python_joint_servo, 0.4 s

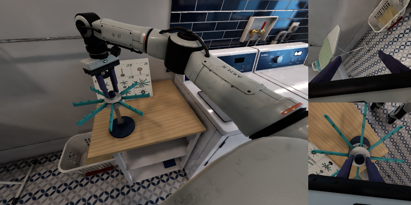R joints 100 7 -90 45 -84 98 -166, 599 -90 173, 0 0 -100, -41 91 0, 43. L joints -17 54 60 129 -118 97 -50, 382 538 209, 68 20 -71, -51 -56 -65, 128. Torso joints 403. Base. Camera 141 -44 483, 64 -39 -67, -52 -85 0
right.servo_j([1.751, 0.120, -1.571, 0.783, -1.459, 1.716, -2.895])
right.gripper.move(0.043)
left.servo_j([-0.300, 0.938, 1.047, 2.257, -2.064, 1.699, -0.867])
left.gripper.move(0.128)
torso.move(0.403)
base.move(0.000, 0.000, 0.000)

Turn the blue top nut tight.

right.servo_j([1.751, 0.122, -1.571, 0.785, -1.458, 1.715, -2.896])
right.gripper.move(0.022)
